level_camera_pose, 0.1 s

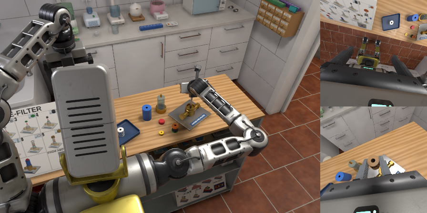R 143 730 917, -10 62 78, 99 0 13, 31. L -273 467 616, 0 100 0, 94 0 35, 110. Base. Camera 931, 1 68 73, 100 -1 0
R536682479490562578599500513031 L432617404500600500594500535110 B500500500

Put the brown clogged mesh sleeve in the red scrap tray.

R523684478481562576597500525027
